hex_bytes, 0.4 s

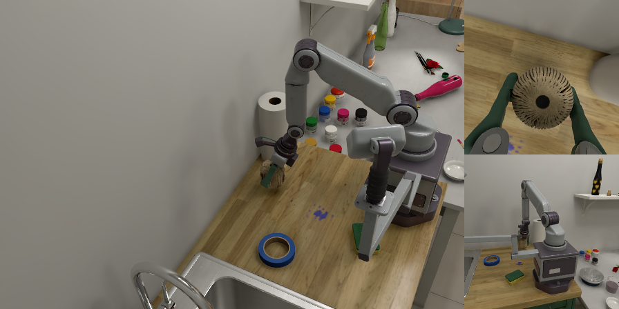R 37 1063 1058, -35 93 8, 47 10 88, 81. Camera 1128, -6 67 74, 100 9 0

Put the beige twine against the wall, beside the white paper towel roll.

A588CB9A67E380E840495
